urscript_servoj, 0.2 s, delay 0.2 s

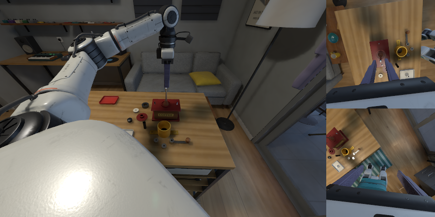R joints 153 10 -116 75 -28 99 -125, 370 -40 435, 0 0 -100, 0 -100 0, 128. L joints 105 62 -86 83 95 -108 -22, 481 415 232, 0 0 -100, -69 -72 0, 32. Torso joints 390. Base. Head 47 42. Camera 127 61 506, 51 54 -67, 73 -68 0
servoj([2.6775, 0.1695, -2.0277, 1.3131, -0.4942, 1.7365, -2.1740]) # right
rq_move(0) # right
servoj([1.8242, 1.0750, -1.4967, 1.4426, 1.6573, -1.8796, -0.3816]) # left
rq_move(191) # left
set_torso([0.390])
set_base([0.000, 0.000, 0.0000])
set_head([0.8210, 0.7324])

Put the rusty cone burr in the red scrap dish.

servoj([1.6956, 1.1210, -1.5150, 1.5146, 1.6175, -1.7428, -0.3678]) # left
set_base([0.000, 0.000, 0.0002])
